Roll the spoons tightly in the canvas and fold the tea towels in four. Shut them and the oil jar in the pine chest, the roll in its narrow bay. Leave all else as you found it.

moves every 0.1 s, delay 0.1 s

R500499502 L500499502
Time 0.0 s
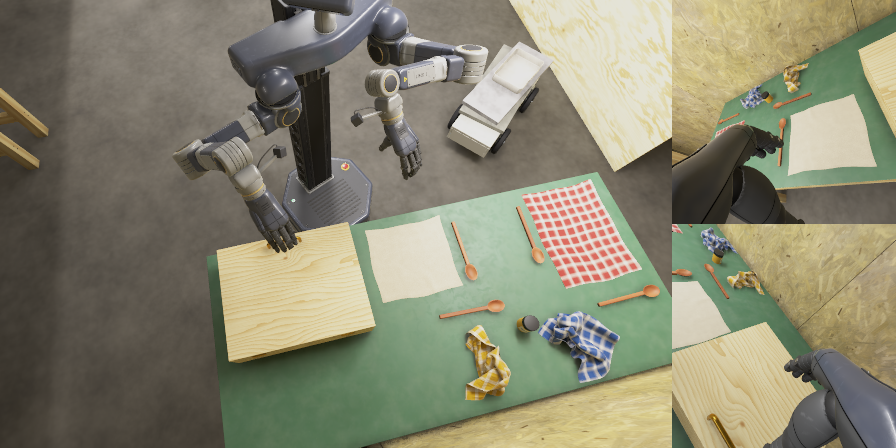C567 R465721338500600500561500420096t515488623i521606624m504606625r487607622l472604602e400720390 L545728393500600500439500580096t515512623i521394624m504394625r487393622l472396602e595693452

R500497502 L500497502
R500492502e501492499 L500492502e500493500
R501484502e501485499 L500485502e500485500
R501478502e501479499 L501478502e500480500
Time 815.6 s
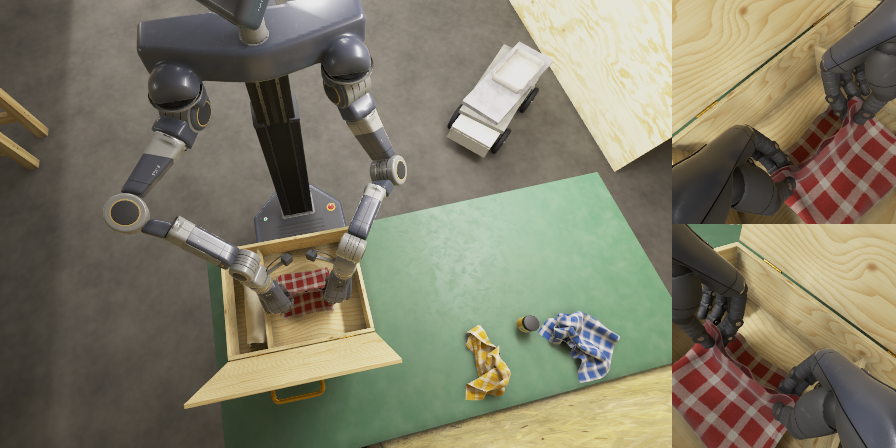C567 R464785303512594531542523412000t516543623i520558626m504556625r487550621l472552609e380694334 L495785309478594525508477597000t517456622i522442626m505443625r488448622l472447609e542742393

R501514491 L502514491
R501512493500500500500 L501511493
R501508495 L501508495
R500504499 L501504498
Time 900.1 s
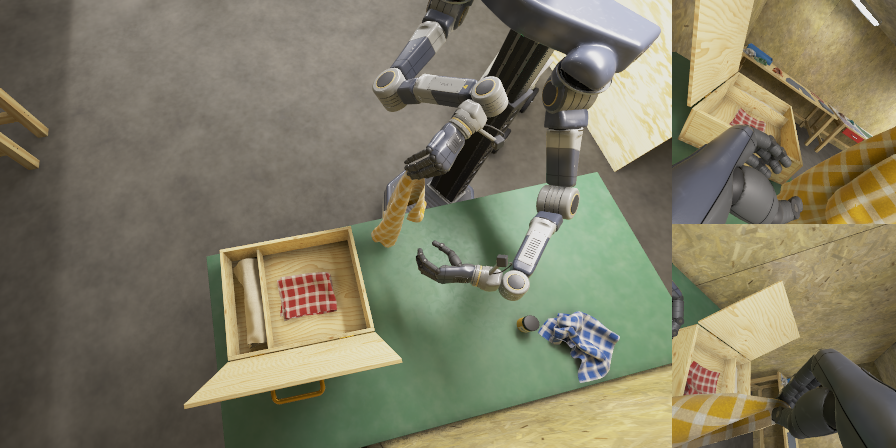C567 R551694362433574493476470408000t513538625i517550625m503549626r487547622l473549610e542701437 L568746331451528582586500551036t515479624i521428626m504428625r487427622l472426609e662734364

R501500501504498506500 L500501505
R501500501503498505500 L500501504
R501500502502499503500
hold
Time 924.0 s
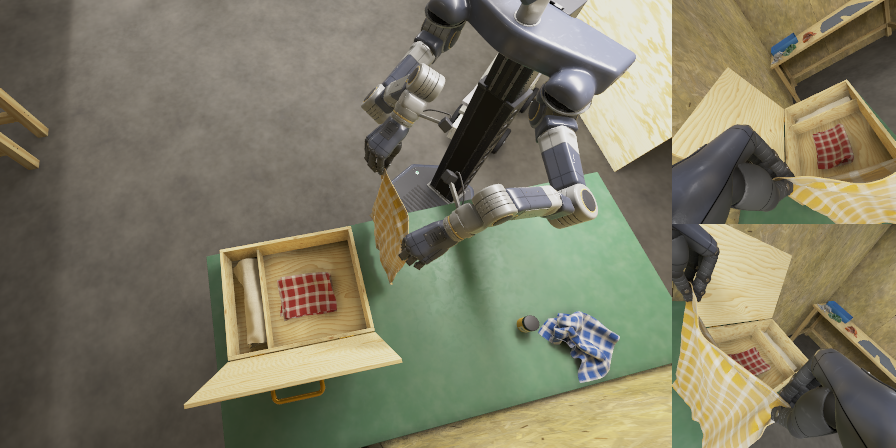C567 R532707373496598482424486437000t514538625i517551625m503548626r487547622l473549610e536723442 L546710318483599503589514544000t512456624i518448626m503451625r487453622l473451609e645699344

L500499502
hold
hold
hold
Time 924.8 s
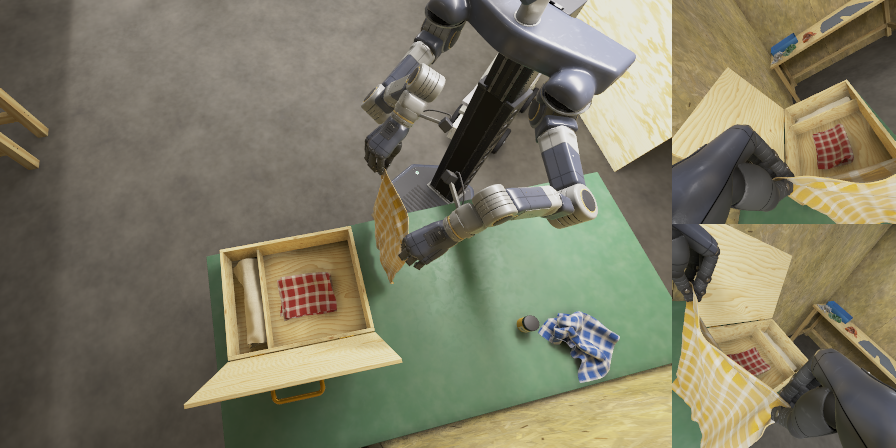C567 R532707373496598482424486437000t514538625i517551625m503548626r487547622l473549610e536723442 L546710318483599503589514544000t512456624i518448626m503451625r487453622l473451609e645699344

hold
hold
hold
hold
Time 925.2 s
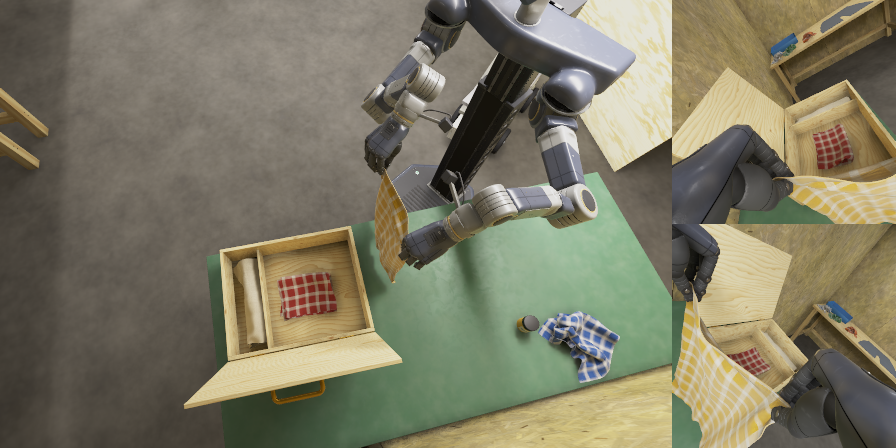C567 R532707373496598482424486437000t514538625i517551625m503548626r487547622l473549610e536723442 L546710318483599503589514544000t512456624i518448626m503451625r487453622l473451609e645699344

hold
hold
hold
hold
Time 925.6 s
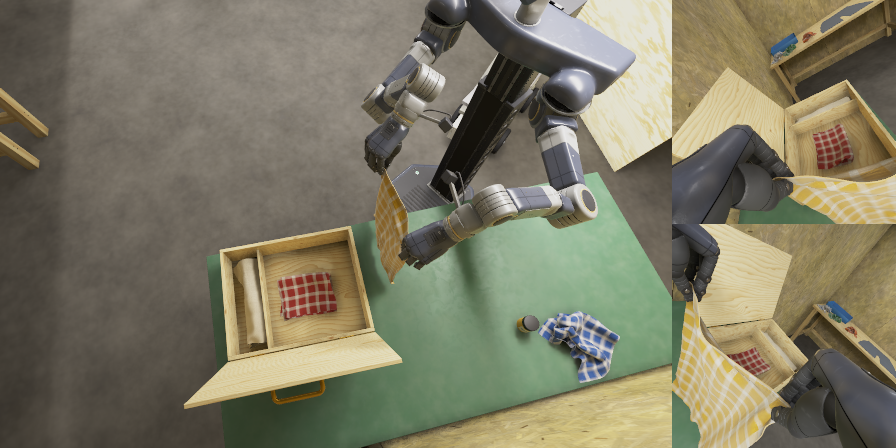C567 R532707373496598482424486437000t514538625i517551625m503548626r487547622l473549610e536723442 L546710318483599503589514544000t512456624i518448626m503451625r487453622l473451609e645699344

hold
hold
hold
hold
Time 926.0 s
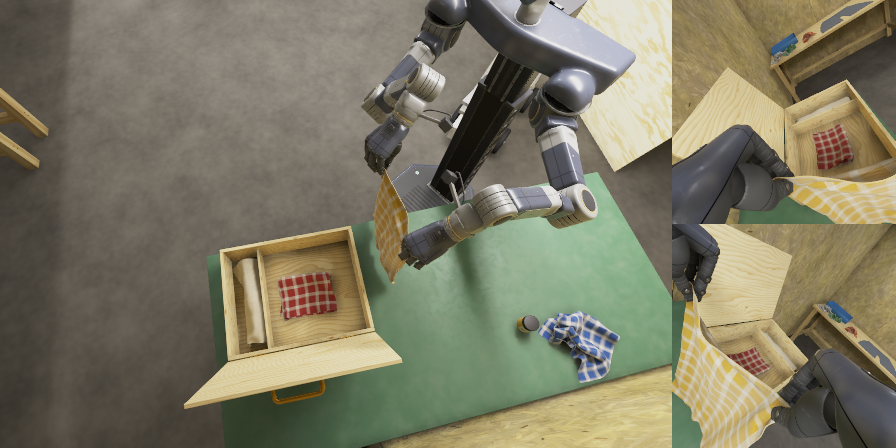C567 R532707373496598482424486437000t514538625i517551625m503548626r487547622l473549610e536723442 L546710318483599503589514544000t512456624i518448626m503451625r487453622l473451609e645699344

hold
hold
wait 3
R504503503500500501500 L504502502499500501500
R508507505499499501500 L509506503499501502500e512507498
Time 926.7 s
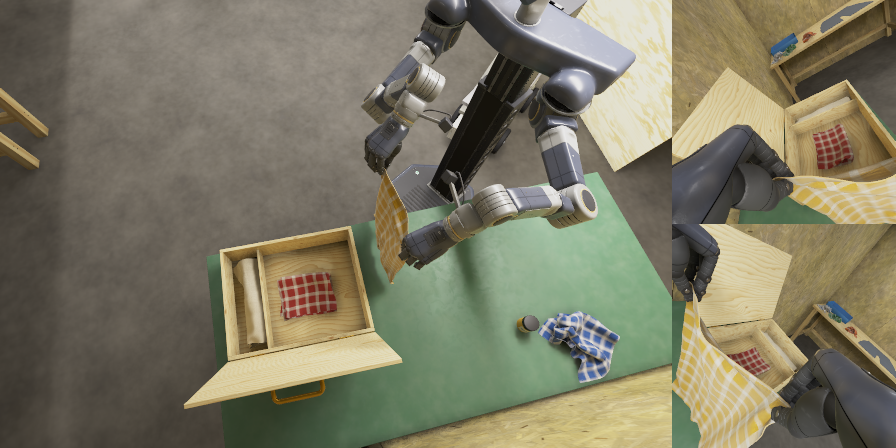C567 R532707373496598482424486437000t514538625i517551625m503548626r487547622l473549610e536723442 L546710318483599503589514544000t512456624i518448626m503451625r487453622l473451609e645699344

R513512506498499502500e501508503 L514510504499501503500e518511499
R516515507498499503500e502516505 L517512505499500503500
R518517508498499503500 L519513505499500503500
R519516508498499502500 L519512505499500503500
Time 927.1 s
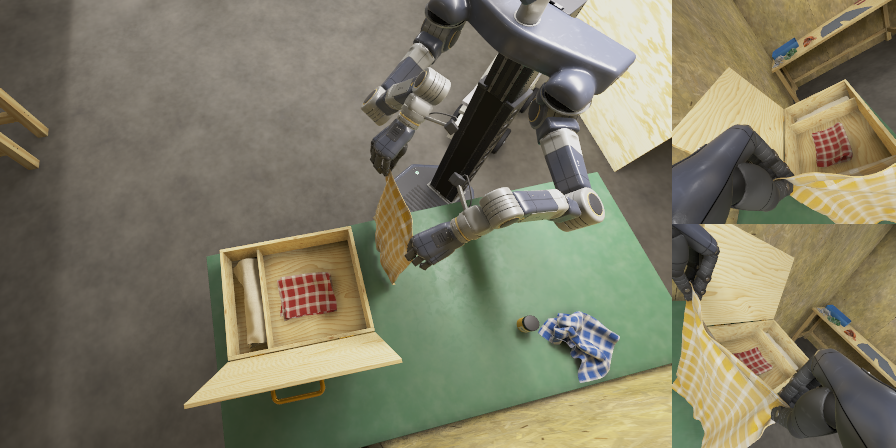C567 R538713375493598480426481436000t514538625i517551625m503548626r487547622l473549610e537730445 L552715319479598502589518543000t512456624i518448626m503451625r487453622l473451609e655706343

R519514508499499501500 L519512505499500502500
R519513508499499501500 L520512506499500501500
R520513507500499501500 L521512507
R521512507500499500500 L521512507
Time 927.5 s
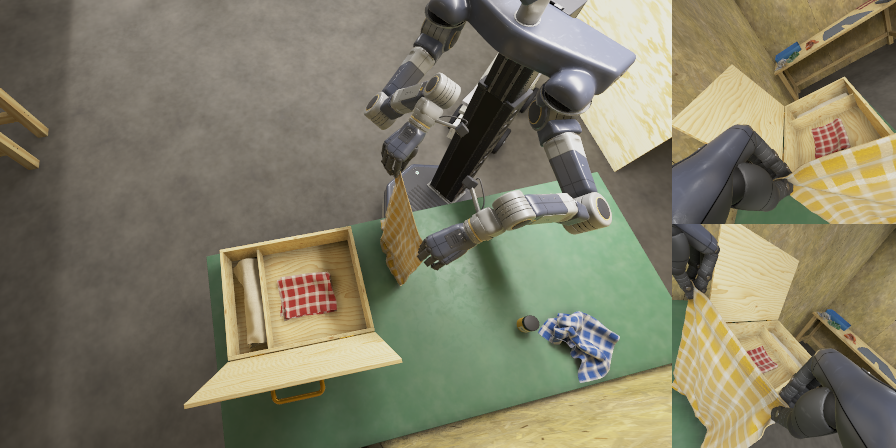C567 R545719378491597478427479435000t514538625i517551625m503548626r487547622l473549610e539735446 L559720320476597500588521543000t512456624i518448626m503451625r487453622l473451609e663712345

R521511507500498500500 L521511506500499501500e521511506
R521512507 L521511506
R521512507499499500500e501505503 L521512507
R521512506e491496505 L520513507
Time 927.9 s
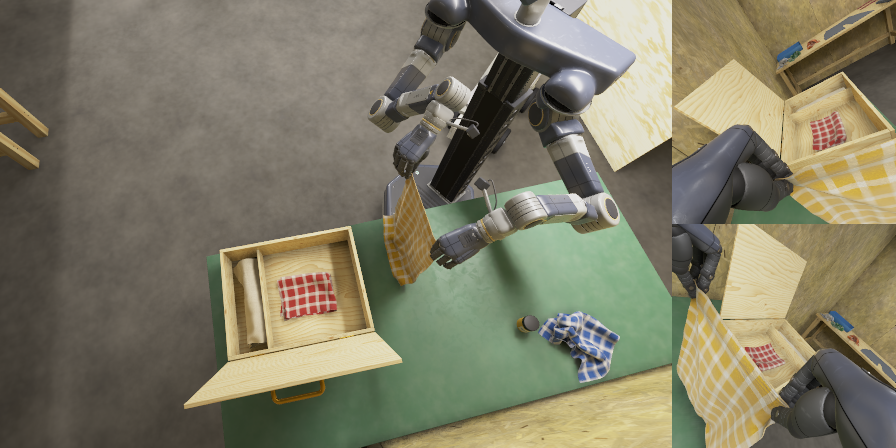C567 R554724380491597478428478434000t514538625i517551625m503548626r487547622l473549610e543739446 L568725323475597500587523543000t512456624i518448626m503451625r487453622l473451609e672717347

R519514506500498500500e488494506 L520513506499499500500
R518514507e492496504 L519514506
R519514507500498500500e497499502 L519514506
R519514506e499501501 L519514506
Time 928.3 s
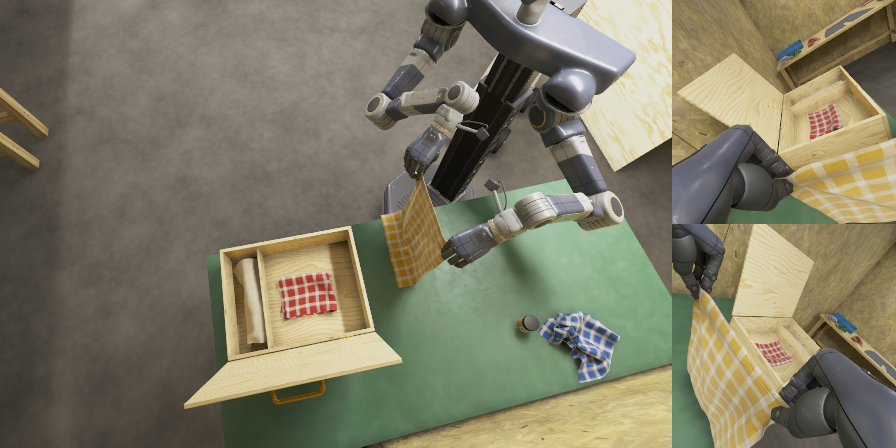C567 R564731382491597477430477432000t514538625i517551625m503548626r487547622l473549610e539738448 L578732325475597499587523544000t512456624i518448626m503451625r487453622l473451609e683725353

R519515506500498500500e501503501 L519515506
R519515506e502504501 L519515506
R518515506500498499500e504505501 L519515506500499499500
R518515506e506507500 L518515506
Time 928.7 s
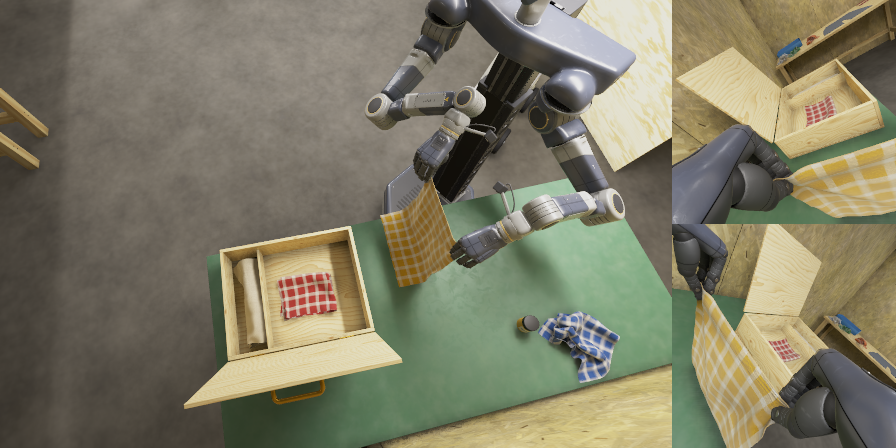C567 R571737384491597477431477431000t514538625i517550625m503548626r487547622l473549610e540739448 L585738327475597499587523544000t512457624i518448626m503451625r487453622l473451609e688730358

R518516506500499500500e507508500 L517516506
R518517506 L517516505
R517517506500499500500 L518516505500499500500
R517517506 L517517506
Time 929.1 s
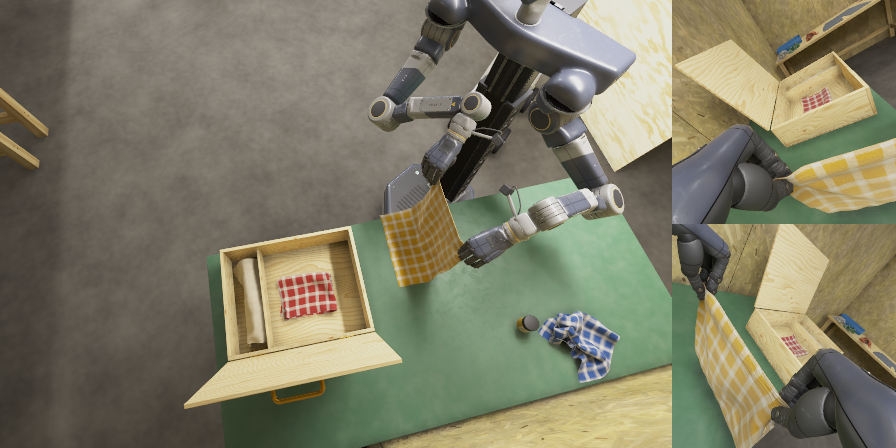C567 R579745386492597477432477430000t514538625i517550625m503548626r487547622l473549610e543742448 L593745329475597499586523545000t512456624i518448626m503451625r487453622l473451609e694736365

R516517506500499500500 L517517505
R516518506500499500500 L516517505
R516517505500499500500 L516517505
R516517505500499500500 L516517505500499500500e509511521
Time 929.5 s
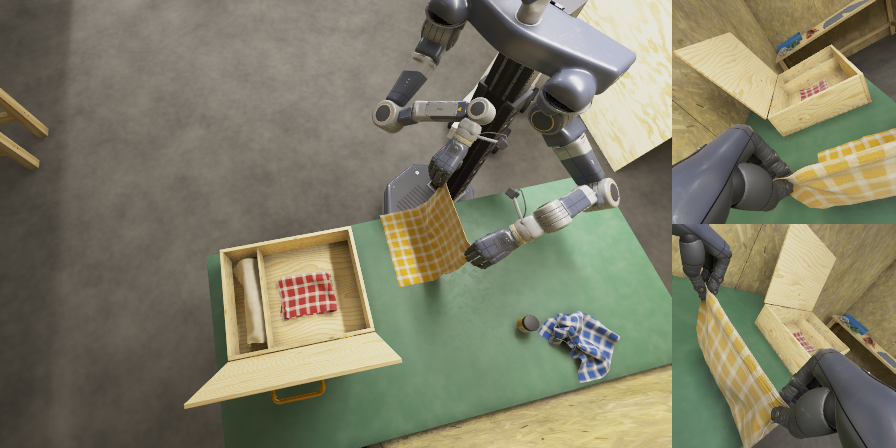C567 R586753388492597477434478429000t514538625i517550625m503548626r487547622l473549610e547746449 L601753330475597499586523546000t512457624i518448626m503451625r487453622l473451609e698743375

R517518506 L517517505e509510522
R516517506500499500500 L516517506
R513513505 L513513505
R509509504 L509509504
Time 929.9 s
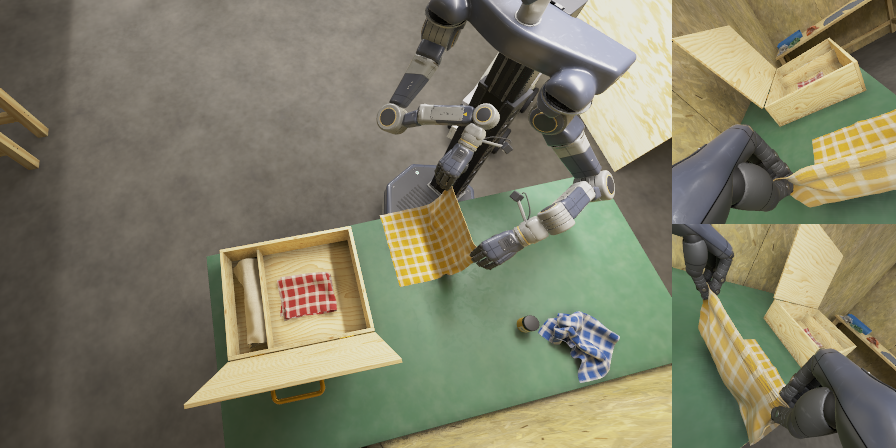C567 R594761390492597477435478428000t514538625i517550625m503548626r487547622l473549610e551751450 L608762333475597499586523546000t512457624i518448626m503451625r487453622l473451609e702749386

R505505503 L505505502
hold
L500499501
hold
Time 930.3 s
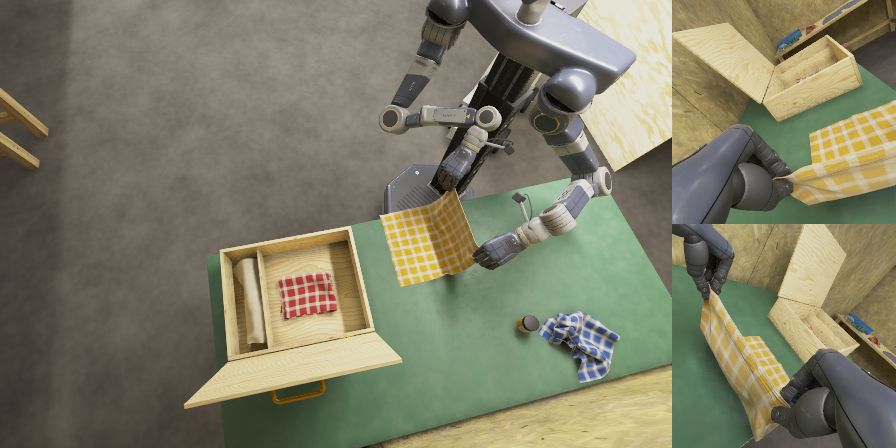C567 R596763390492597477435478428000t514538625i517550625m503548626r487547622l473549610e552751450 L610764333475597499586523546000t512457624i518448626m503451625r487453622l473451609e702750388

hold
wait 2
B496502500
B485508500
B473514499
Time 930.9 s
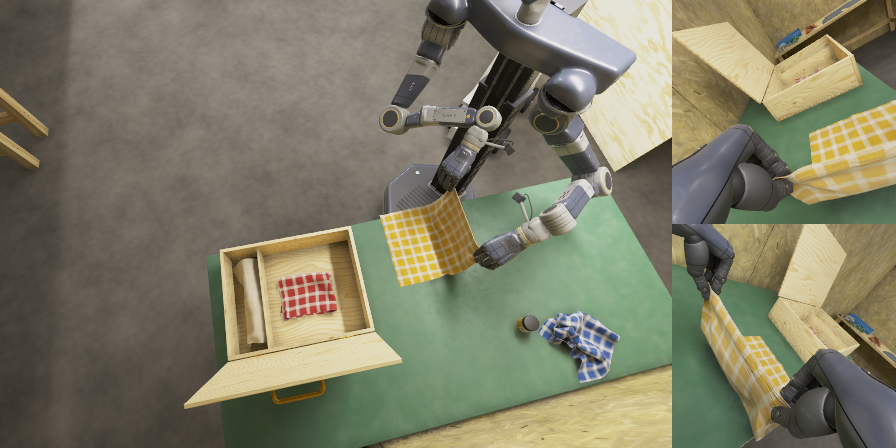C567 R597763391493597477435478428000t514538625i517550625m503548626r487547622l473549610e553751450 L611764333475597499586522546000t512457624i518448626m503451625r487453622l473451609e703750388

B467517499
B472515500
B485509500
hold
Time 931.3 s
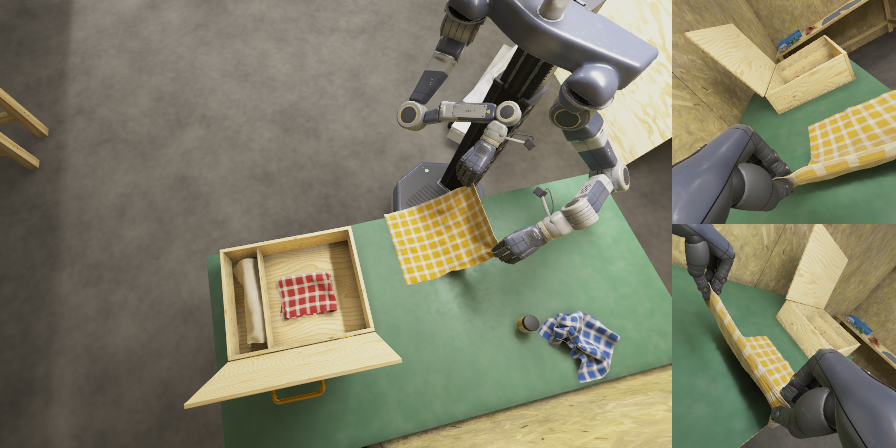C567 R614762395491597477435477428000t514538625i517550625m503548626r487547622l473548610e567751454 L628763337474597499585524546000t512457624i518448626m503451625r487453622l473451609e717750392

hold
hold
hold
hold
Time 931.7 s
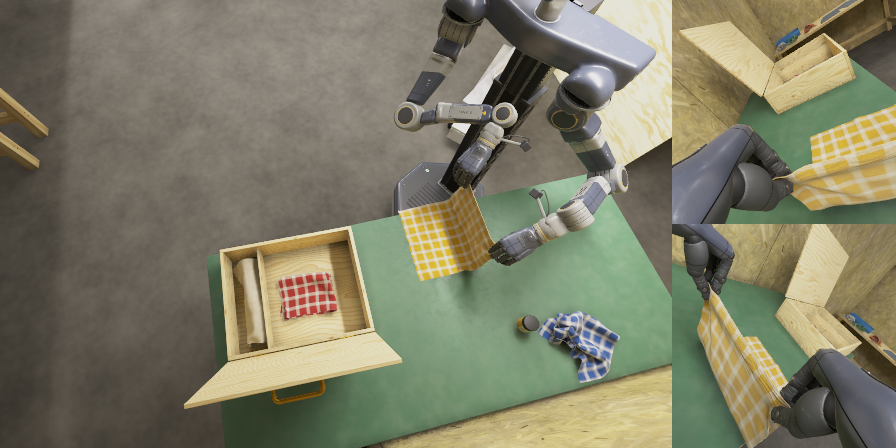C567 R609763394493597477434478428000t514538625i517550625m503548626r487547622l473548610e566751454 L623764336476597499586522546000t512457624i518448626m503451625r487453622l473451609e716750391

hold
hold
hold
hold
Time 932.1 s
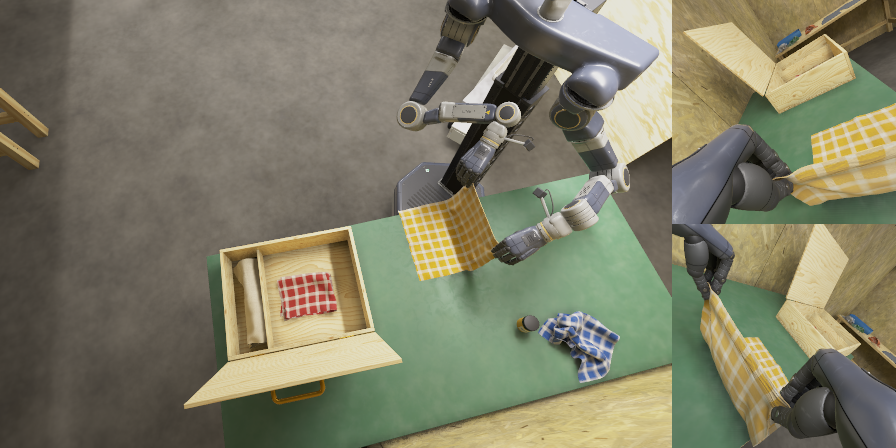C567 R611763394492597477435478428000t514538625i517550625m503548626r487547622l473548610e567751453 L625764336475597499586523546000t512457624i518448626m503451625r487453622l473451609e717750392

hold
hold
R498501500501501499500 L497501500500500499500
R492504498502501497500 L491504498501500497500
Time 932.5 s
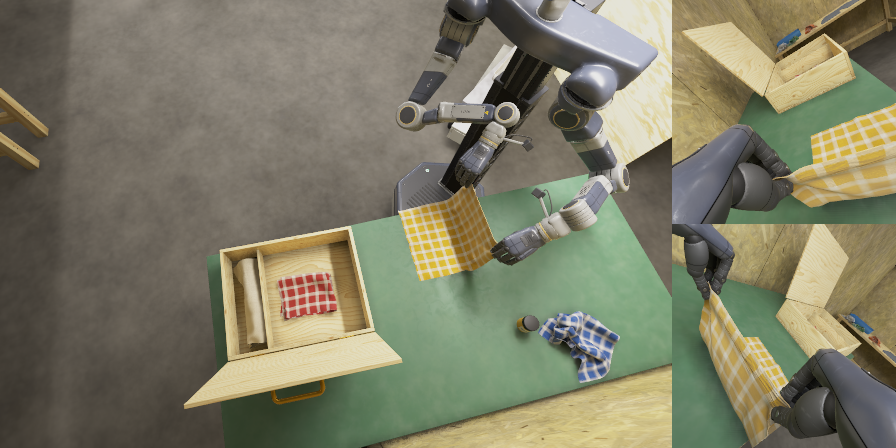C567 R610763394493597478434478428000t514538625i517550625m503548626r487547622l473548610e567751454 L624764336476597499586522546000t512457624i518448626m503451625r487453622l473451609e716750391

R486508496504502496500 L484506497502501494500
R482510494505503495500 L481508496503501493500
R481510494505503494500 L479509495504501492500
R481509494505502494500 L480509495503501492500
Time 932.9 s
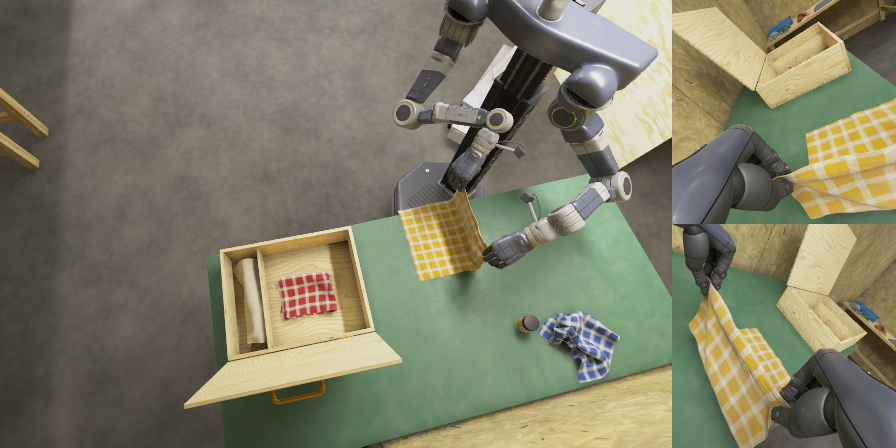C567 R604767391498599484431487429000t514538625i517551625m503548626r487547622l473548610e565753457 L618767334484599504588513546000t512456624i518448626m503451625r487453622l473451609e713747383

R480509495506503494500 L479508496503502493500
R480509496506503494500 L479507496503502493500
R480508496505503493500e492499507 L479507496503502492500e477484473
R479508496505504493500 L479508497503502492500e476485475
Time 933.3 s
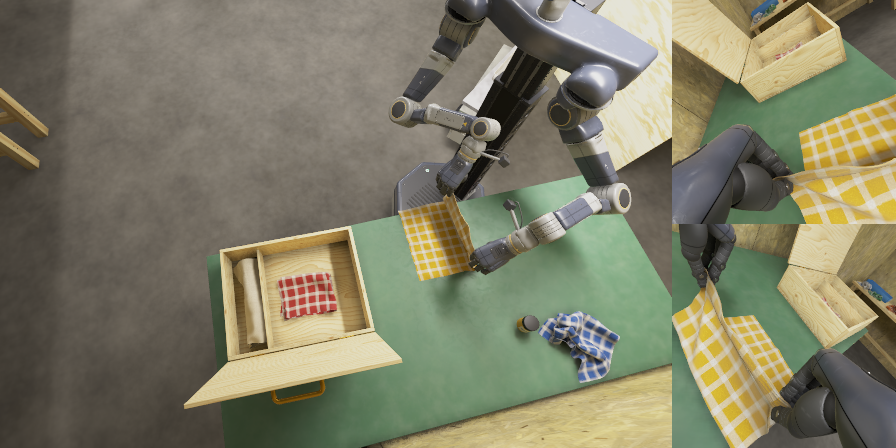C567 R595772389509599493427502432000t514538625i517551625m503548626r487547622l473548610e561754462 L608772332497599510590498543000t512456624i518448626m503450626r487453622l473451609e702740367

R479509496505504494500 L480510497503501492500e474488478
R480511496506503494500 L480511497503501492500
R480511496505503494500 L481511497503501492500
R481512497505504494500 L481511497503501493500
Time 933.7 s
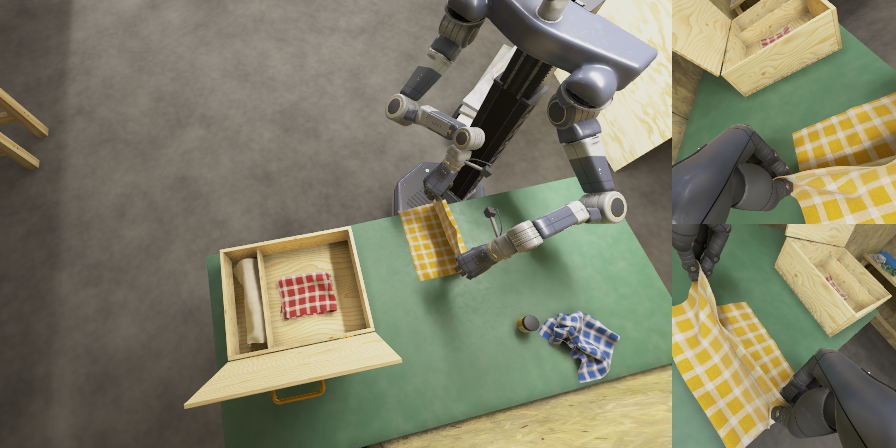C567 R588776387517599500424513436000t514539625i517551626m503548626r487547622l473548610e559754463 L601776330508599515590486541000t512456624i518448626m503450626r487453622l473451609e694736360

R482514498505504494500 L482512497503501493500
R483514497505504494500 L483514498503500493500
R483515497504504494500 L483515498502500494500
R483516498503504495500 L484515498502500494500
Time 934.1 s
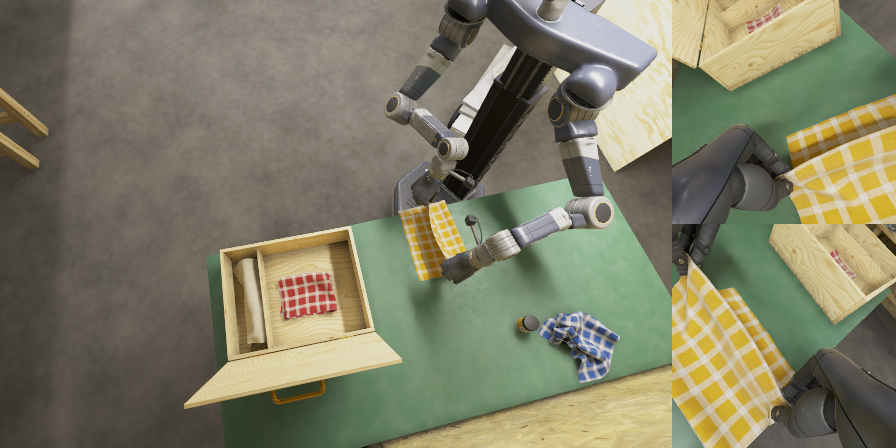C567 R580782385526596507423525442000t514539625i517551626m503548626r487547622l473548610e558755465 L593782328519596520588475539000t512456624i518448626m503450626r487453622l473451609e681733355

R484517499503504495500 L485515498502500494500
R485516498503504495500 L485515498502500495500
R486516498502504497500 L486516498501500497500
R487516498500504500500 L487516498e481499500
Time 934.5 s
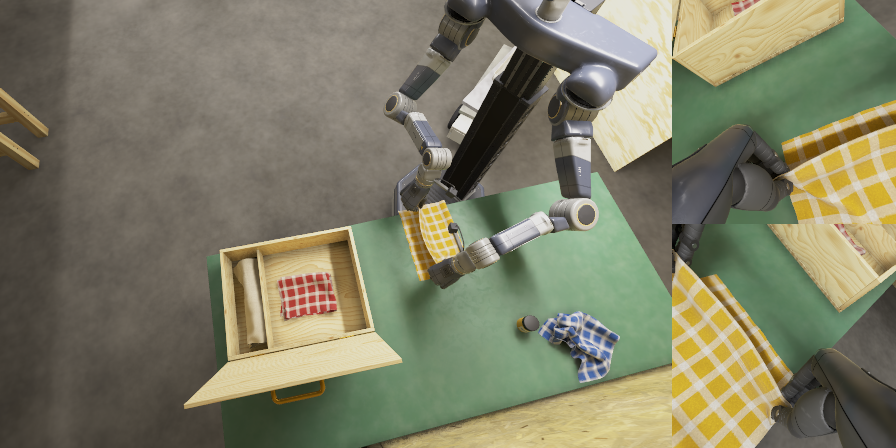C567 R573789384534593510422534448000t514539625i517551626m503548626r487547622l473548610e558755466 L587789327527594523586466538000t512456624i518447626m503450626r487453622l473451609e669732353

R490514499500503501500 L490513499
R493509500500503500500 L494508500
R496504501 L497504501
hold
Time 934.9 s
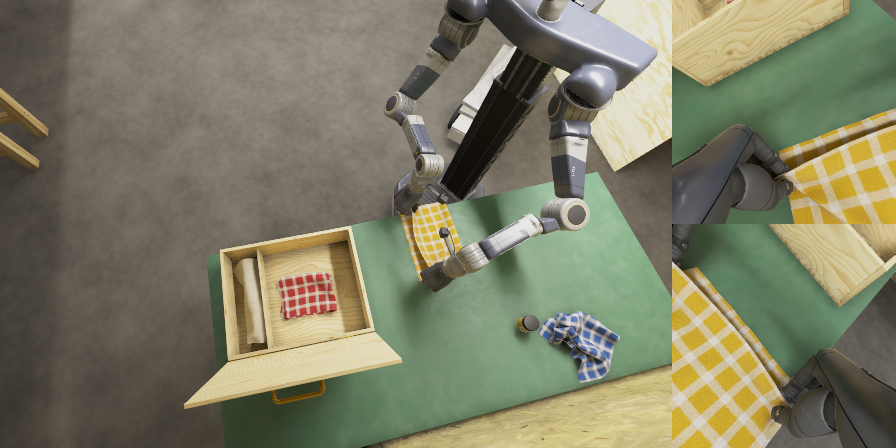C567 R569795383535593508419534452000t514539625i517551626m503548626r487547622l473548610e559756467 L583795326527593523586466538000t512456624i518447626m503450626r487453622l473451609e663733354

hold
hold
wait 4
R500501501498500505500 L501500501497500504500
R500502501497500509500e499501502 L501501500495501508500
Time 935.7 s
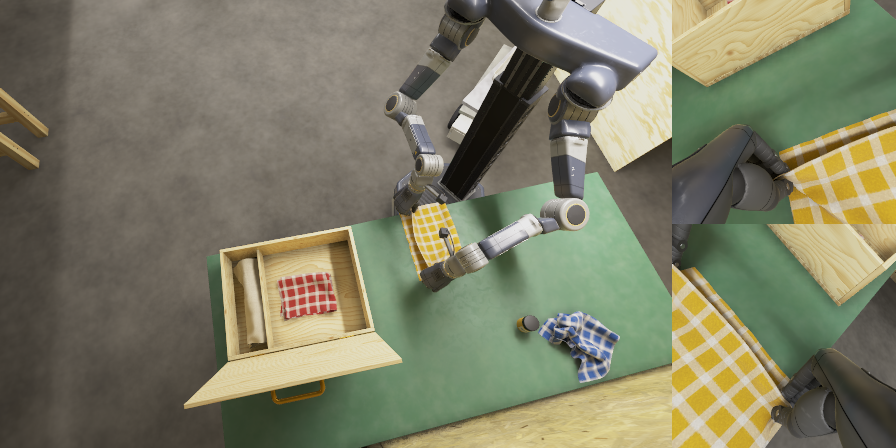C567 R569795383532595507418531452000t514539625i517551626m503548626r487547622l473548610e559757468 L582795326525595522587469539000t512456624i518447626m503450626r487453622l473451609e665734354

R500502502496500511500 L502502500494501509500
R499502501496500511500 L502502501494501509500
R500502502495500511500 L502502502494500510500
R501502502494500510500 L502502502494500511500
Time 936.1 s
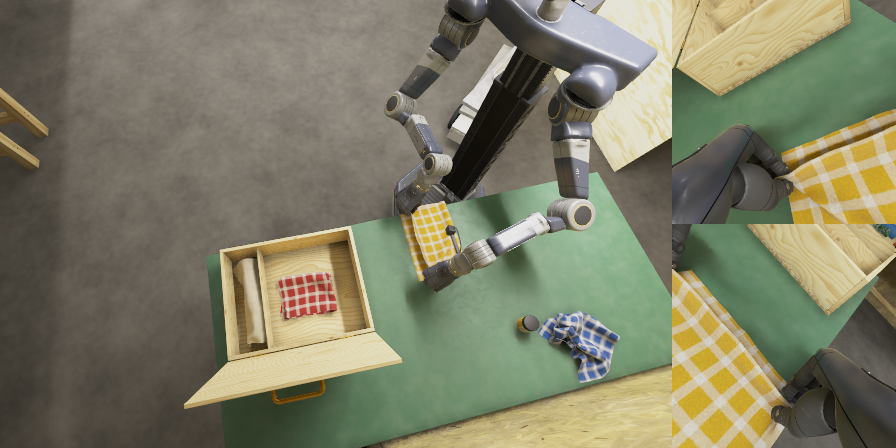C567 R568796383516599501414514450000t514539625i517551626m503548626r487547622l473548610e559758470 L583796325511599513590485540000t512456624i518448626m503450626r487453622l473451609e673739357

R502503503494500510500 L502502502495500511500
R502503502495500510500 L502502502496500510500
R502502502497500506500 L501502502
L500502501499500502500
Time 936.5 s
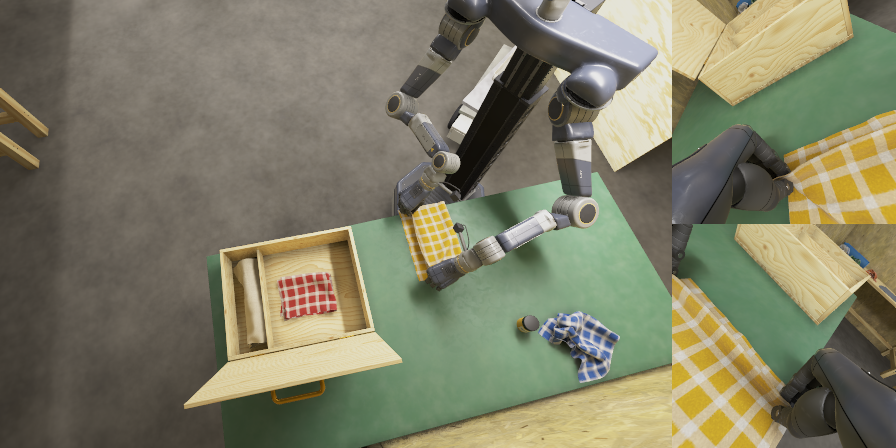C567 R569797383503600494414500450000t514539625i517551626m503548626r487547622l473548610e561760472 L583797325497600507591500540000t512456624i518448626m503450626r487453622l473451609e680745362

hold
L500501501
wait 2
R500503501t503522491m501493496l500501500 Lt505480492m501506496r500499500l500499500
R499504501500501500500t502515495i503491497m501498498r500503500l499504500 L501502502t504488495i502511496m501503497r500497500l499497501
